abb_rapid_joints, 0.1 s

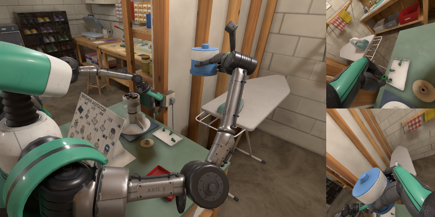R joints 81 39 -31 78 88 -66 58, 625 -152 523, 8 93 -37, 100 -9 -1, 91, tips 15 -11 123, 20 96 126, 3 95 126, -13 93 122, -28 94 107. L joints 110 35 -123 70 125 -38 -23, 640 157 169, 0 0 -100, -73 69 0, 0, tips 16 -37 125, 16 -58 126, 6 -44 67, -10 -42 59, -22 -40 54. Torso joints 292. Base. Camera -12 -542 738, 61 61 -50, 71 -71 0
T_ROB_R: MoveAbsJ [80.9,39.0,-31.1,77.8,87.7,-66.1,58.2], vmax, fine, tool0;
T_ROB_R: g_MoveTo 91.2;
T_ROB_R: Set_thumb [15.0,-10.8,123.4];
T_ROB_R: Set_index [20.1,95.6,126.2];
T_ROB_R: Set_middle [3.3,95.1,126.2];
T_ROB_R: Set_ring [-12.9,93.0,122.3];
T_ROB_R: Set_little [-27.8,94.1,107.3];
T_ROB_L: MoveAbsJ [110.4,34.7,-122.6,70.1,125.5,-38.1,-23.5], vmax, fine, tool0;
T_ROB_L: g_MoveTo 0.0;
T_ROB_L: Set_thumb [15.6,-36.9,124.7];
T_ROB_L: Set_index [15.8,-57.6,125.8];
T_ROB_L: Set_middle [6.4,-44.2,67.1];
T_ROB_L: Set_ring [-9.7,-42.0,59.3];
T_ROB_L: Set_little [-21.7,-40.2,54.2];
Set_torso [292.4];
Set_base [0.0,0.0,0.0];

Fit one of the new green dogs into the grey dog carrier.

T_ROB_R: MoveAbsJ [80.8,39.0,-31.1,77.9,87.7,-66.0,58.2], vmax, fine, tool0;
T_ROB_R: g_MoveTo 76.2;
T_ROB_R: Set_thumb [16.5,24.2,127.4];
T_ROB_R: Set_index [19.9,75.6,127.2];
T_ROB_R: Set_middle [4.6,83.1,125.7];
T_ROB_R: Set_ring [-12.8,89.9,122.5];
T_ROB_R: Set_little [-27.8,94.9,107.4];
T_ROB_L: MoveAbsJ [116.5,38.7,-124.2,72.9,123.9,-41.4,-18.5], vmax, fine, tool0;
T_ROB_L: g_MoveTo 0.5;
T_ROB_L: Set_thumb [15.9,-44.6,122.2];
T_ROB_L: Set_index [16.9,-49.6,123.0];
T_ROB_L: Set_middle [6.4,-44.1,65.9];
T_ROB_L: Set_ring [-9.7,-42.0,58.3];
T_ROB_L: Set_little [-21.7,-41.2,53.1];
Set_base [0.1,0.0,0.0];
